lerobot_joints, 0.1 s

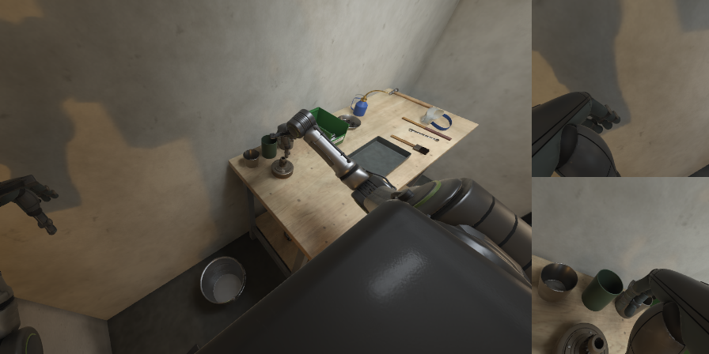R joints 18 40 101 19 -81 32, 657 -530 161, 5 -7 -100, 92 -39 8, 69, tips 17 13 148, 28 100 149, 7 100 149, -12 48 74, -26 47 68. L joints 40 17 102 13 -103 14, 729 265 266, 0 0 -100, -100 0 0, 114, tips 18 13 147, 25 -124 148, 5 -124 149, -15 -125 145, -33 -123 122. Torso joints 934. Camera 121 -47 761, 54 -39 -74, -58 -81 0
{"right_j1.pos": 17.7, "right_j2.pos": 40.5, "right_j3.pos": 101.1, "right_j4.pos": 19.0, "right_j5.pos": -81.4, "right_j6.pos": 31.6, "right_grip.pos": 61, "right_thumb_x.pos": 17.5, "right_thumb_y.pos": 12.8, "right_thumb_z.pos": 147.9, "right_index_x.pos": 27.8, "right_index_y.pos": 100.3, "right_index_z.pos": 149.4, "right_middle_x.pos": 7.2, "right_middle_y.pos": 99.8, "right_middle_z.pos": 148.9, "right_ring_x.pos": -11.6, "right_ring_y.pos": 47.9, "right_ring_z.pos": 74.1, "right_little_x.pos": -26.0, "right_little_y.pos": 47.3, "right_little_z.pos": 68.2, "left_j1.pos": 39.6, "left_j2.pos": 16.7, "left_j3.pos": 101.9, "left_j4.pos": 13.5, "left_j5.pos": -102.8, "left_j6.pos": 13.6, "left_grip.pos": 100, "left_thumb_x.pos": 17.9, "left_thumb_y.pos": 12.6, "left_thumb_z.pos": 147.0, "left_index_x.pos": 25.1, "left_index_y.pos": -124.1, "left_index_z.pos": 148.4, "left_middle_x.pos": 4.8, "left_middle_y.pos": -124.5, "left_middle_z.pos": 149.1, "left_ring_x.pos": -14.9, "left_ring_y.pos": -125.3, "left_ring_z.pos": 144.6, "left_little_x.pos": -33.4, "left_little_y.pos": -122.9, "left_little_z.pos": 122.4, "t1.pos": 934.0}

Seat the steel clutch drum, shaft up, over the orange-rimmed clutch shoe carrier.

{"right_j1.pos": 19.0, "right_j2.pos": 42.4, "right_j3.pos": 102.8, "right_j4.pos": 21.0, "right_j5.pos": -84.4, "right_j6.pos": 32.4, "right_grip.pos": 77, "right_thumb_x.pos": 17.5, "right_thumb_y.pos": 1.8, "right_thumb_z.pos": 147.9, "right_index_x.pos": 27.8, "right_index_y.pos": 110.3, "right_index_z.pos": 149.5, "right_middle_x.pos": 7.2, "right_middle_y.pos": 109.8, "right_middle_z.pos": 148.9, "right_ring_x.pos": -11.6, "right_ring_y.pos": 47.9, "right_ring_z.pos": 76.1, "right_little_x.pos": -25.5, "right_little_y.pos": 46.8, "right_little_z.pos": 69.6, "left_j1.pos": 39.7, "left_j2.pos": 16.7, "left_j3.pos": 101.9, "left_j4.pos": 13.5, "left_j5.pos": -102.8, "left_j6.pos": 13.6, "left_grip.pos": 100, "left_thumb_x.pos": 17.9, "left_thumb_y.pos": 12.6, "left_thumb_z.pos": 147.0, "left_index_x.pos": 25.1, "left_index_y.pos": -124.1, "left_index_z.pos": 148.4, "left_middle_x.pos": 4.8, "left_middle_y.pos": -124.5, "left_middle_z.pos": 149.1, "left_ring_x.pos": -14.9, "left_ring_y.pos": -125.3, "left_ring_z.pos": 144.6, "left_little_x.pos": -33.4, "left_little_y.pos": -122.9, "left_little_z.pos": 122.4, "t1.pos": 933.8}
